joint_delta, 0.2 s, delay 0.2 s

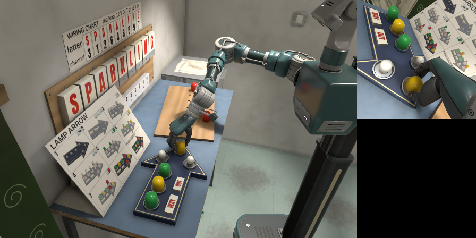R joints 93 36 -110 107 53 -49 61, 552 -19 60, 1 0 -100, 89 45 1, 34, tips 15 21 124, 24 70 125, 6 70 125, -10 42 56, -22 42 51. Torso joints 703. Base. Camera 600 836 758, -4 -83 -55, -100 2 3

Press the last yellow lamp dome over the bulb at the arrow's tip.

R499499500498501501499508t500495500i500503500m500503500r500500500l501499501 B500500500
